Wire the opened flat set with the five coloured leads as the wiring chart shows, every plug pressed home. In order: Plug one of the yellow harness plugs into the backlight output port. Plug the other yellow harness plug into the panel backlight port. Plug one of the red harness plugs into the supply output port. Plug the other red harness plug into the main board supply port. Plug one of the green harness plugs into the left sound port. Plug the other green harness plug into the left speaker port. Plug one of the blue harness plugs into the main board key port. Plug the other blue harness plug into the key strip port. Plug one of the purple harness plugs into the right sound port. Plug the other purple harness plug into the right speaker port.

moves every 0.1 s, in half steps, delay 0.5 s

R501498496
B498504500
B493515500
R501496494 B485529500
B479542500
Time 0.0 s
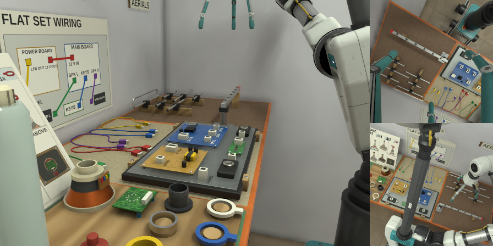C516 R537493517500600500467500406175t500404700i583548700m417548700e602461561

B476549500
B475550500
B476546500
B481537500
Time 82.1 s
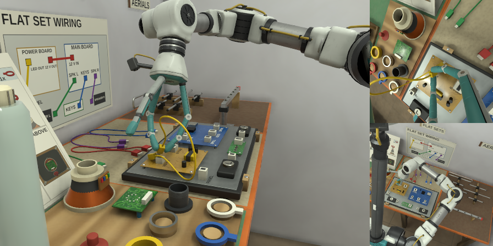C516 R487559404489593464532537587094t500362677i509499699m492512701e545491503

hold
hold
hold
hold
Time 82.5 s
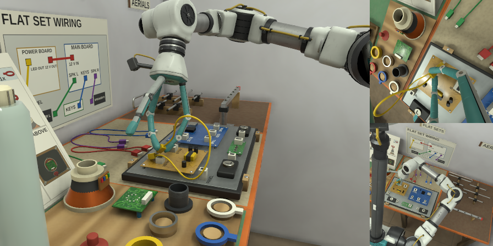C516 R486559404489593464532537587093t500362677i504496698m493514701e545491503

hold
hold
hold
hold
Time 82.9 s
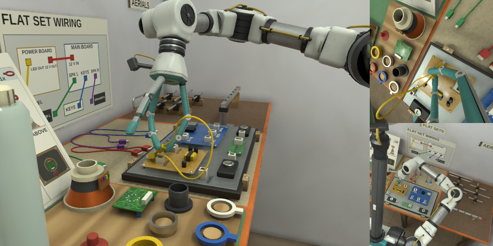C516 R486559404489593464532537587093t500362677i502495696m494515701e545491503

hold
hold
hold
hold
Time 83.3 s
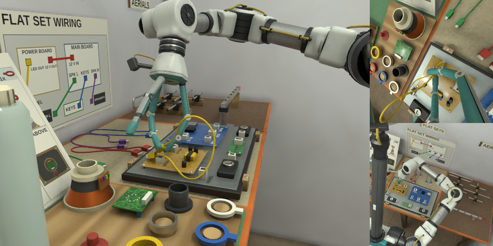C516 R486559404489593464532537587094t500362677i500494695m495515701e545491503

hold
hold
hold
hold
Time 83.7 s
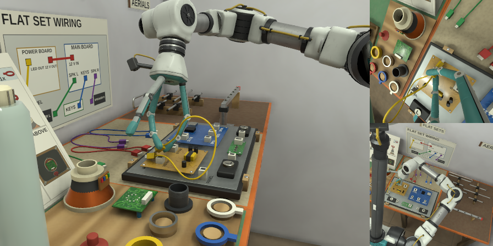C516 R486559404489593464532537587095t500362677i498493695m496515700e545491503

hold
hold
hold
hold
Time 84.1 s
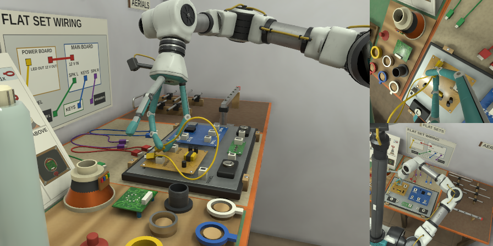C516 R486559404489593464532537587095t500362677i497492694m497516700e545491503

hold
hold
R499482498
R493466502
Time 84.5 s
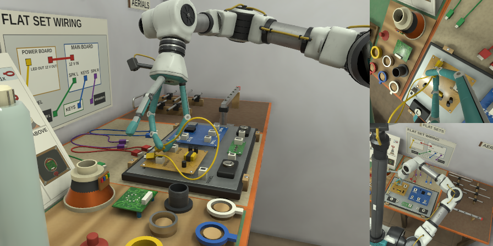C516 R486559404489593464532537587095t500362677i497492694m497516700e545491503

R476456514500504500500
R458456528500510500500
R438468540500514500500
R425480549502518500500
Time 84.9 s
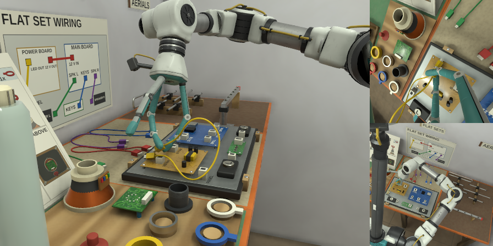C516 R486559404489593464532537587096t500362677i497492694m497516700e545491503

R421492552502520500500
R420504554502522500500
R422518552500522500500
R427534549500522502500e489518493
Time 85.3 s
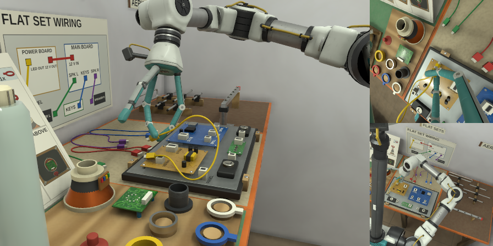C516 R482553407488593464535537586097t500362677i495492693m499516700e546490502

R440554540500522502500e490528498
R455570530501518502500
R473574516501514502500
R488568507
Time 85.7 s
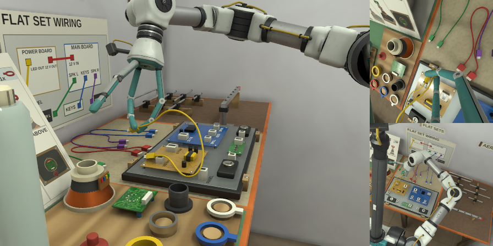C516 R469552415485593466544537582097t500362677i494491693m499516700e545490501

R496544501
hold
hold
R502502499
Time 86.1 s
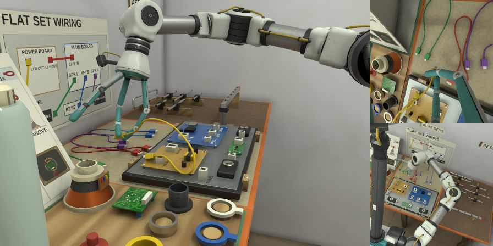C516 R460560422481593468552537577097t500362677i494491693m499516700e543493501

hold
hold
hold
Ri513507506m491505500
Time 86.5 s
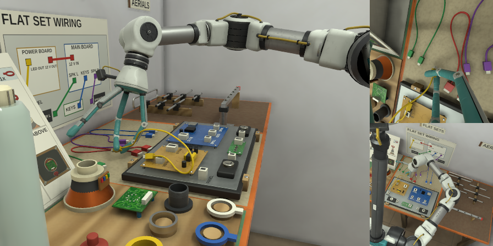C516 R458568423480593469554537575097t500362677i494491693m499516700e543497501

Ri515508507m493504499
Ri515508506m493503498
Ri515508505m493503500
Ri512507502m497501501
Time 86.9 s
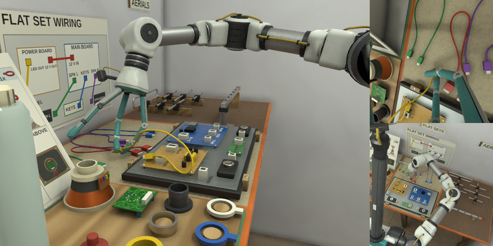C516 R459568423480593469554537575097t500362677i494491693m499516700e543498501

Ri505506500m497495502
Ri500504498m497491501
Ri499503498m496492500
Ri500502499m497495500
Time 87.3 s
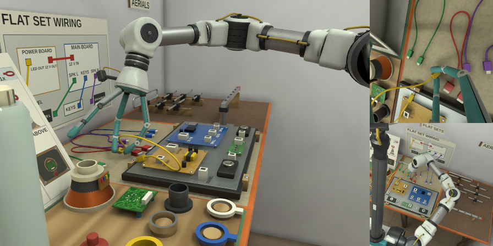C516 R459568423480593469554537575100t500362677i510500700m492520698e543498501

Ri500502500
Rm499499500
Rm499499500
hold
